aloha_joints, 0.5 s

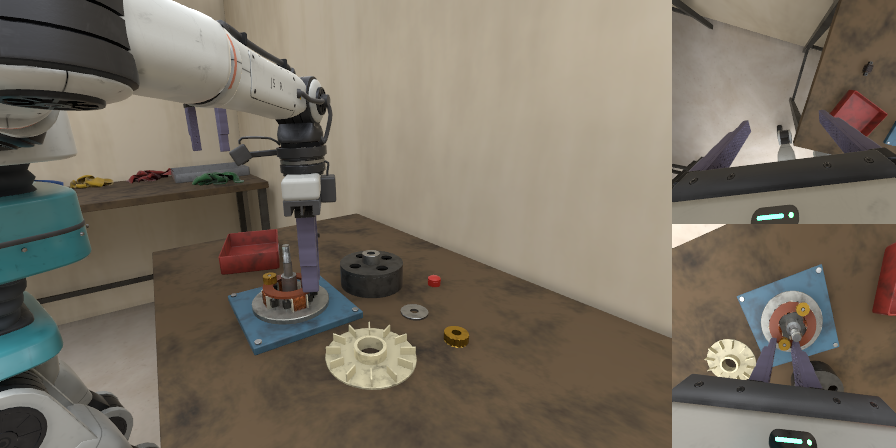R joints 63 98 -69 120 91 -83 -108, 313 -457 60, 0 0 -100, 77 64 0, 28. L joints 125 16 -113 76 125 -87 52, 500 80 240, 0 0 -100, 0 -100 0, 128. Torso joints 350. Base. Camera -35 -801 292, 74 61 -29, 63 -78 -5
[2.175, 0.277, -1.976, 1.328, 2.184, -1.525, 0.916, 1.00, 1.104, 1.719, -1.205, 2.089, 1.582, -1.453, -1.879, 0.22, 0.350, 0.000, 0.000, 0.000]

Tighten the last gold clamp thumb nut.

[2.176, 0.276, -1.976, 1.328, 2.184, -1.525, 0.916, 1.00, 1.079, 1.730, -1.185, 2.094, 1.585, -1.445, -1.365, 0.00, 0.350, 0.000, 0.000, 0.000]
